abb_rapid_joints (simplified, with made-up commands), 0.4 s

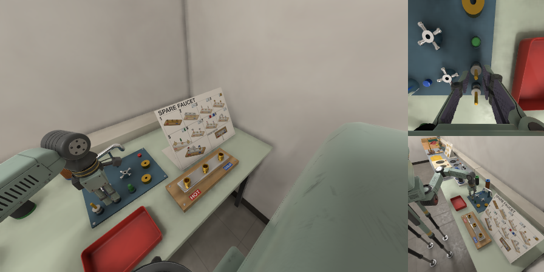R joints -64 100 82 120 77 93 34, 638 25 56, 0 0 -100, -100 0 0, 28. Torso joints 602. Base. Camera 219 -58 535, 57 -53 -63, -68 -74 0
MoveAbsJ [-64.5,100.0,81.6,119.7,77.1,92.5,33.6], v10, fine, tool0;
g_MoveTo 27.7;
Set_torso [602.3];
Set_base [0.0,0.0,0.0];

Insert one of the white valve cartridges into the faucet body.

MoveAbsJ [-64.7,99.6,82.0,120.1,77.7,92.0,33.6], v20, fine, tool0;
Set_base [0.0,-0.1,0.0];
